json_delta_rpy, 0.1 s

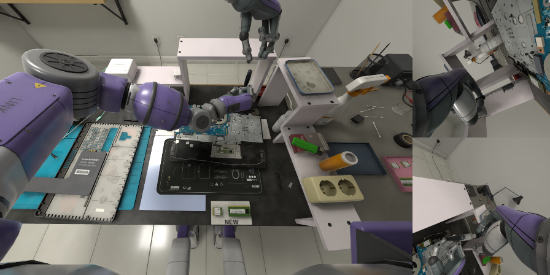R 531 -136 275, -38 -18 -91, 38 -92 2, 26, tips 15 27 125, 24 67 125, 6 67 125, -10 40 66. L 550 -142 141, 94 -35 -5, 34 93 -12, 0, tips 17 -37 105, 19 -53 108, 7 -44 63, -10 -42 56. Base. Head 0 63. Camera 164 0 502, 45 0 -89, 0 -100 0

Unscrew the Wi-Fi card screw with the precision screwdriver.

{"right": {"position": {"x": 0.9, "y": -0.1, "z": -2.3}, "rotation": {"roll": -0.2, "pitch": -1.4, "yaw": -5.2}, "grip": 0.13, "index": {"index_x": 0.0, "index_y": -1.0, "index_z": 0.0}, "middle": {"middle_x": 0.0, "middle_y": -1.0, "middle_z": 0.0}}, "left": {"position": {"x": 0.1, "y": 0.0, "z": -0.6}}}
